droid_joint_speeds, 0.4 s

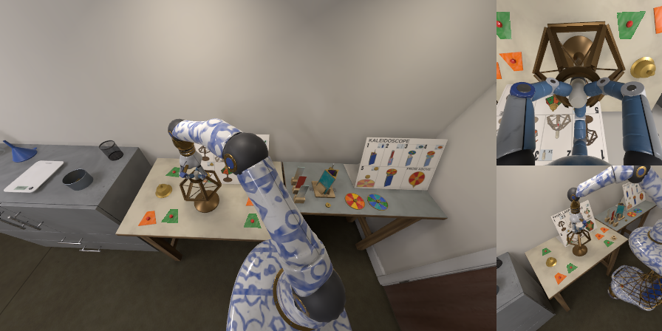R joints -36 46 14 67 -11 68 -8, 474 401 235, -1 0 -100, 52 85 0, 20, tips 0 -20 132, 16 7 132, -13 9 131. Torso joints 591. Base. Camera 17 153 833, 66 2 -75, 3 -100 0

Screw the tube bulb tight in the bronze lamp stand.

[-0.22, -0.03, -0.42, 0.02, 0.33, -0.03, 1.77, 0.97, 0.000, 0.000, 0.000, -0.003, 0.002, -0.001, 0.000, -0.003, 0.000, 0.000, 0.000, 0.000, 0.000]
